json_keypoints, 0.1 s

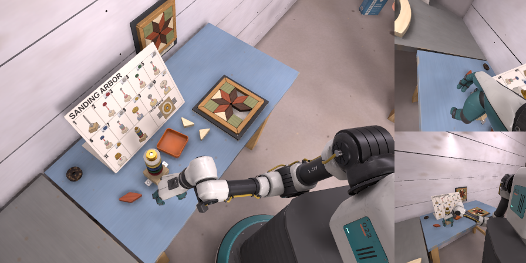R 452 -265 65, 0 0 -100, 100 -1 0, 47, tips 15 16 124, 24 78 125, 6 78 125, -10 40 66, -21 39 59. Base. Camera 440 14 1051, -11 -47 -88, -98 18 3
{"arm": {"points": [451.3, -264.6, 184.9, 418.5, -264.5, 64.8, 485.2, -265.3, 65.1], "thumb": [15.3, 16.1, 124.1], "index": [23.8, 77.6, 125.2], "middle": [6.2, 77.9, 125.2], "ring": [-9.6, 40.2, 66.2], "little": [-20.9, 39.3, 59.2]}, "base": [0.0, 0.0, 0.000]}

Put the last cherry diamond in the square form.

{"arm": {"points": [475.2, -257.7, 185.5, 443.1, -251.8, 65.4, 508.3, -264.1, 65.7], "thumb": [15.4, 15.9, 124.1], "index": [23.7, 77.6, 125.2], "middle": [6.1, 77.9, 125.1], "ring": [-9.6, 40.2, 66.3], "little": [-21.5, 39.4, 58.7]}, "base": [0.2, 0.1, 0.000]}
